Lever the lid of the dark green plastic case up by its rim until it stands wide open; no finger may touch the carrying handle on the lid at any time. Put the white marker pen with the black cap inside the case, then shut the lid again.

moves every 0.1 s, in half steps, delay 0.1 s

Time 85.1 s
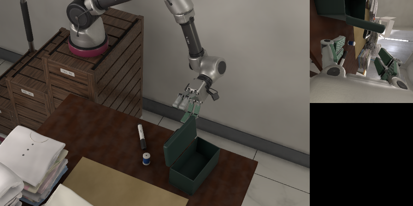C544 R534820562449533421462408486088

R462512505525514472495
R460514504525516472500
R460514504523516472495
R460514504523516472500
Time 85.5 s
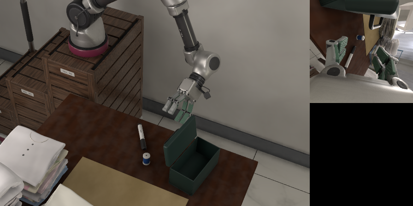C544 R526823563450556434444421476077

R461514502523516472495
R462514503525514472500
R462514505525514472496
R462514505523514472500
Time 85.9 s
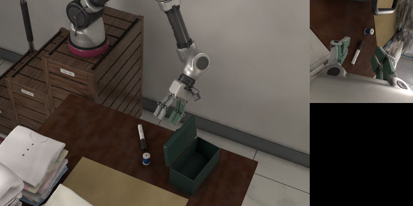C544 R517827564458577451425440471065

R462514505523516472495
R462514505525516472500
R462514503525514472495
R462516503523514472500
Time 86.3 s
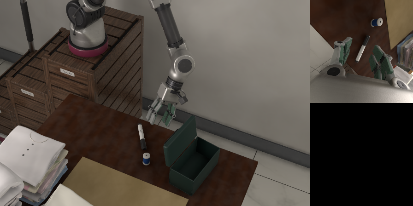C544 R511830565468589467414458471057

R461518502523514472495
R461520502525516472500
R463520502524516474500
R465520502523514473500
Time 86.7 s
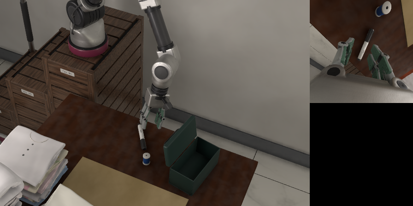C544 R502835565486598487404483476050

R467518503521512477500
R474512503516510481500
R486506502511506488500
R492500503505504494500
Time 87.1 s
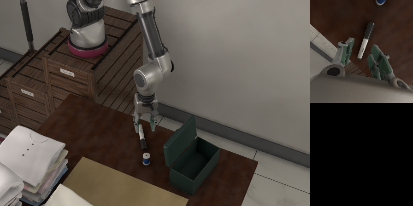C544 R497838565498600498402498482050

hold
hold
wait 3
R500498504
hold
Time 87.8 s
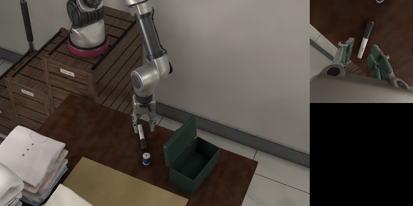C544 R497839565500600500401500483050

hold
hold
R497504501500500500492
R495514497500498500488
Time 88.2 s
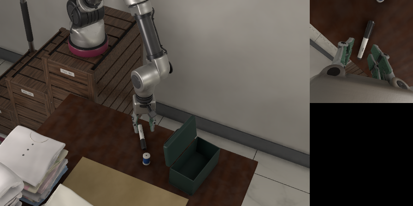C544 R497839565500600500401500483050

R492528494
R490536493500498500486
R493538496
R496534500
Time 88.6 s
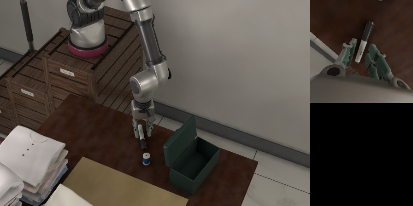C544 R495847563500600501402500482036

R499524502
R499516502
hold
R499500502
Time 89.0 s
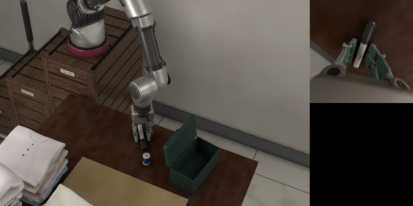C544 R495851563500600500402500482036

R499498502498500499490
R499498502500500500477
hold
hold
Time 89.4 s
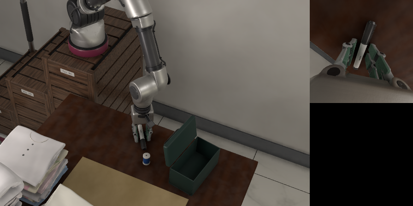C544 R495851563500600500402500482035

hold
hold
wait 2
R498486504500500500495
R501472503
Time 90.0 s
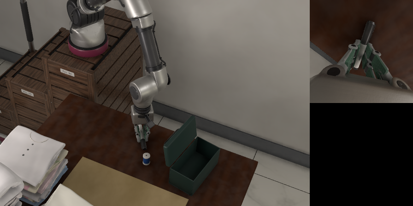C544 R495851563500600500402500482017

R506448496498504499504
R514430489498508499500
R526416480500516500500
R538410470502522501500
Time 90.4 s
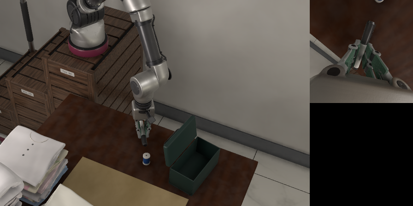C544 R497840562500600499401500485016

R548406464501526498500
R549406460501528498500
R552408459500530500500
R552408459500530500500
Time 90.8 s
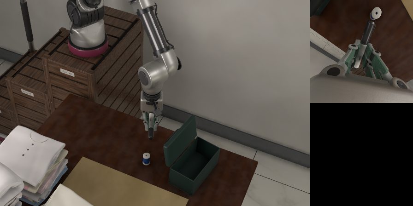C544 R506823554500600500400500504016

R552408459500530500500
R553410457500530500500
R559422454500532500500
R566438450500532500500
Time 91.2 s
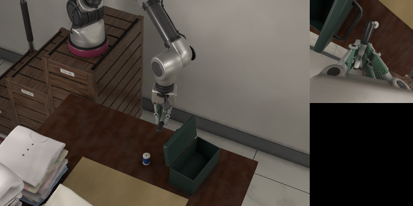C544 R516807546500600500402500522016

R574460443500534500500
R581478438498536499500
R580502440498534499500
R572524447499528497500
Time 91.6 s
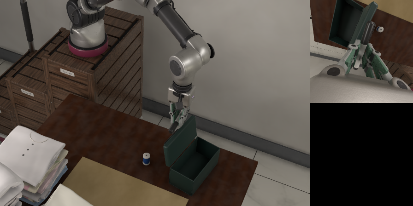C544 R530798535499600500410499545016

R556556456499518497500
R540578464498510499500
R531592471
R523590476
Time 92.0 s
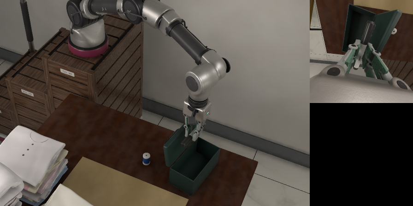C544 R543810524500600500418500557016

R517570484
R512546490
R506520496
hold
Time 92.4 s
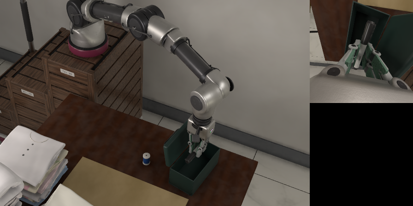C544 R546822521500600500418500557016

hold
hold
hold
R495508502
R493524501
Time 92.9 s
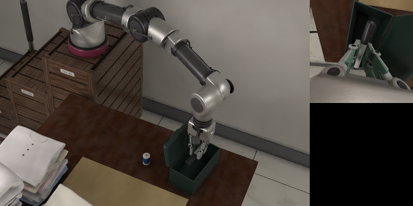C544 R546823521500600500418500557016

R493550501501498498500
R493568501
R495580502
R497578501500500500500
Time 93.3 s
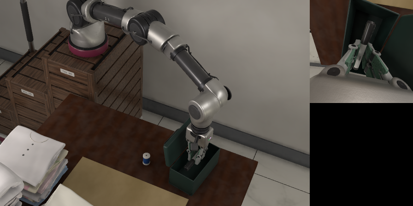C544 R545835520500600501417500556016

R499564502
R499548502
R498526504
R499514502500500500510
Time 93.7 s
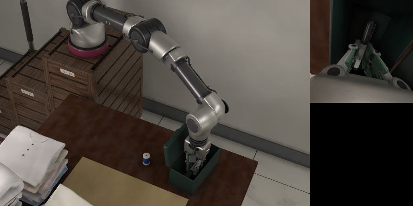C544 R545848520500600501417500556016

R499502502
hold
hold
hold
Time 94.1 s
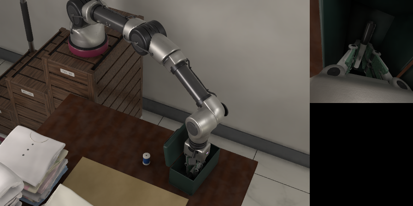C544 R545849520500600501417500556026

hold
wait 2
R498480504
R498460504
R499428502
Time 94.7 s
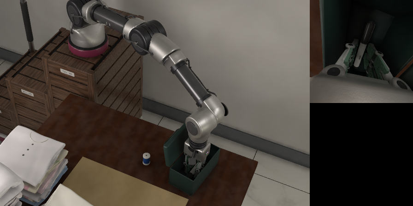C544 R545849520500600501417500556027

R500406504499500502507
R507390513496496507500
R514392525495490513513
R524402537492484521500
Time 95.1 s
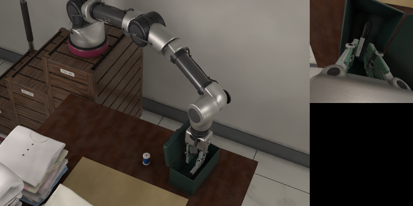C544 R545832521499600500417499556027

R528408546491480527507
R531412554488478532500
R531416554488476532505
R527428549488476532500
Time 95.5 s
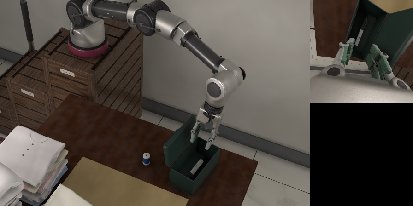C544 R551814529483598493412488545046

R519444541488476532506
R510468534487476534500
R503484529487476534505
R499496524489478535500
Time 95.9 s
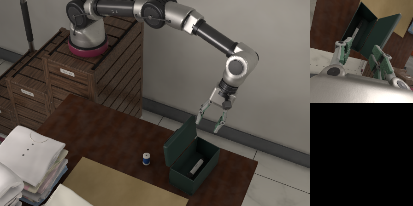C544 R555802537462590478410469530061

R496496521488476532506
R496498521488476532500
R495496522488476532505
R496496521488478532500
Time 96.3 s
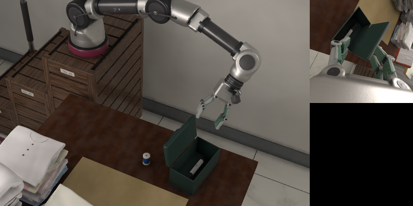C544 R555802541448577464415451519072

R496496521486476531506
R492504521486476531500
R489512521488476532505
R486516520488478532500
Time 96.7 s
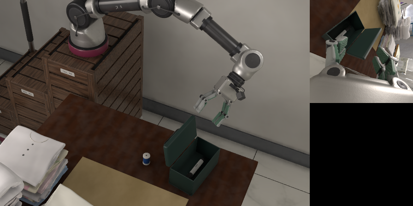C544 R554802545440563451424436511080

R484522519488478532506
R482526518488476532500
R482526518488476532505
R483526520486476531500
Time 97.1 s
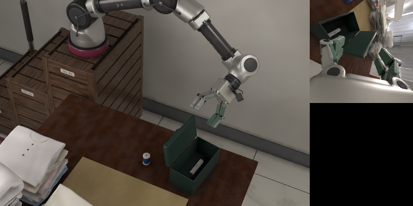C544 R551808548437542434441420505094

R483526520486476531506
R482526518489478530500
R482526518489478530506
R482526518488478532500
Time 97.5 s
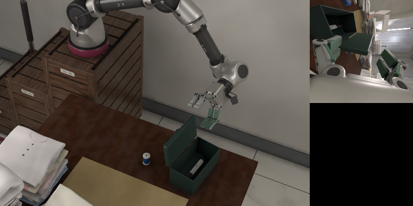C544 R548814552442523422459409504106

R484526519488476532503
R484524519489478530500
R485522517490478529500
R488516514492484521500
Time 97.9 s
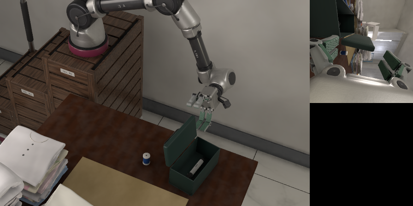C544 R545819555451507413476403505112

R491510509493490514500
R496502504496496507500
hold
R499496502
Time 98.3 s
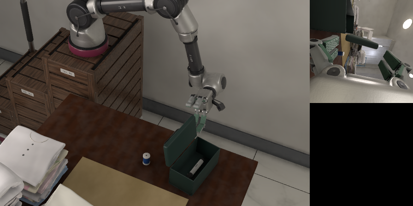C544 R544822557458498409487401508112

hold
hold
R494498495500498500500
R487500487
R478500473498498499500
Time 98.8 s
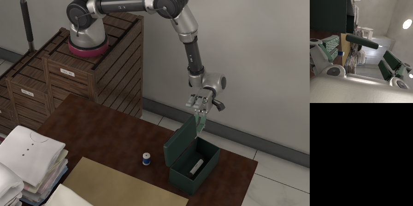C544 R543822557459498409487401508112

R472502466498498499500
R471500460
R472498461
R479496471
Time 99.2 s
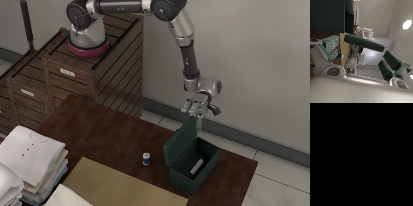C544 R539823550460497409487401509112

R485496481
hold
hold
R499496502
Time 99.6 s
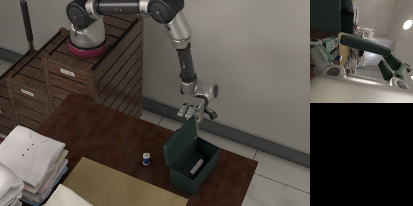C544 R536823545460497409487401509112

R499496502500500500479
hold
R499496502
hold
hold
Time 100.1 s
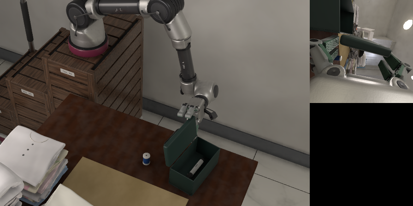C544 R536823545460498408487401509111

hold
hold
hold
R500500500504500504500
R503498499508500511500
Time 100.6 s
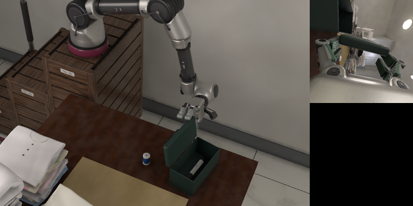C544 R536822545460497409487401509099

R506494496513500518500
R509492496519500525500
R513492493522498531500
R513492493524498532500
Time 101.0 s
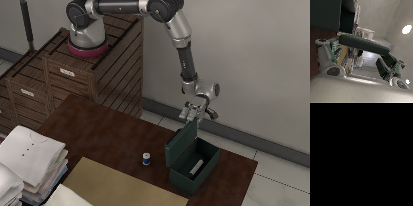C544 R537821544460500408500400500099

R513494491524498532500
R515494492523500534500
R515496492523500534500
R515498492521500533500
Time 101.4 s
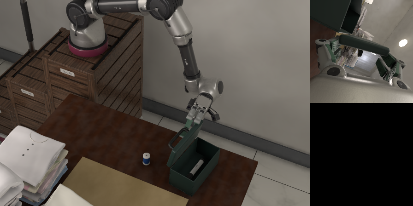C544 R540819542460504409520403487099

R515500492522498531500
R515500492521498533500
R515502492521500533500
R515504492521500533500
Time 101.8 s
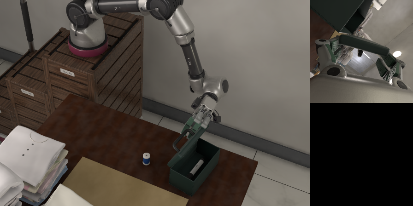C544 R544818540458509410543414471099

R514504494521500533500
R514506494522498531500
R514508494522498531500
R515510492522498531500
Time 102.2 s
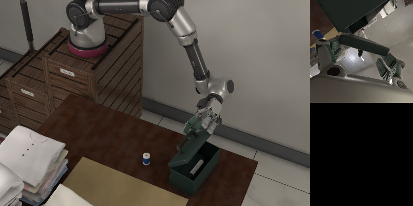C544 R546819538456512411558429461099

R514510494521500533500
R513512493521500533500
R512514495522500531500
R512514495522498531500
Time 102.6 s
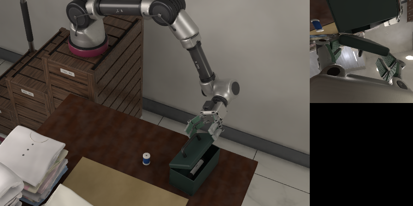C544 R550820536453515413572450452099

R512516495520500531500
R512516495520500531500
R511518496521500529500
R511518496521500529500
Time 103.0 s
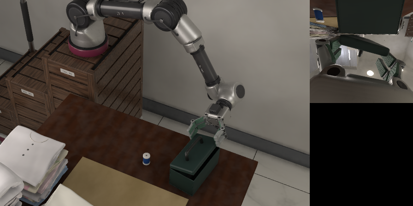C544 R552823534448516416582479446099

R508518497519500525500
R507514499514500521500
R502512501510500512513
R501508503504500504500
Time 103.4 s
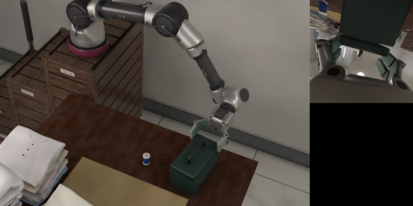C544 R554825533446517418583499445099

R498506504
hold
hold
hold
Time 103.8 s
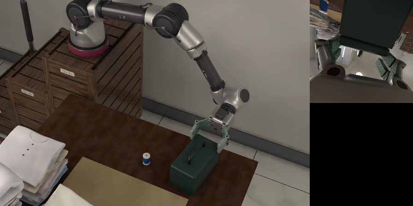C544 R554826533446517418583501445105

hold
hold
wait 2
R504486511
R510472521
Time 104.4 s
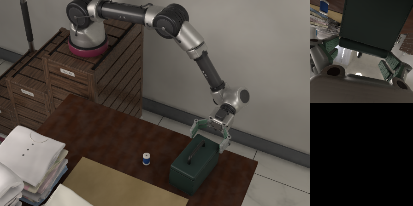C544 R554826533445518418583502445112

R522450536499500497500
R529436548497500496500
R535428558
R535434560
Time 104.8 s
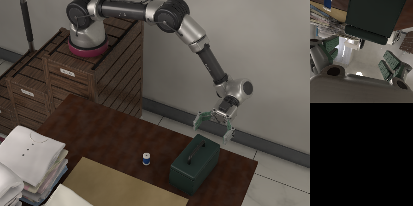C544 R558818539446518418584500445112

R528448546
R518464531
R506480514
hold
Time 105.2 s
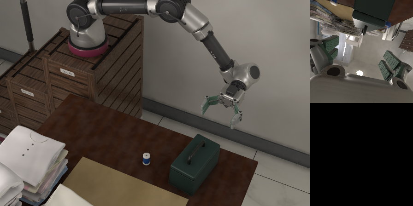C544 R564808549446517418584500445112

hold
R499498502
hold
hold
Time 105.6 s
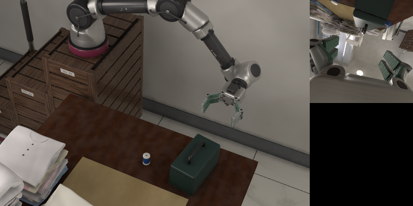C544 R565808549446517418584500445112

hold
hold
hold
hold
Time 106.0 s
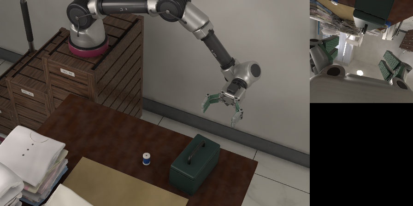C544 R565808549446517418583500445112

hold
hold
hold
hold
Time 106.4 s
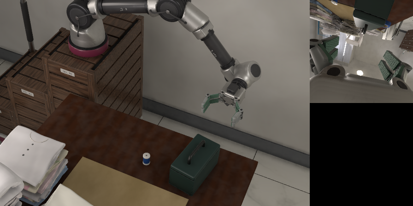C544 R565808549446517418583500445112

done
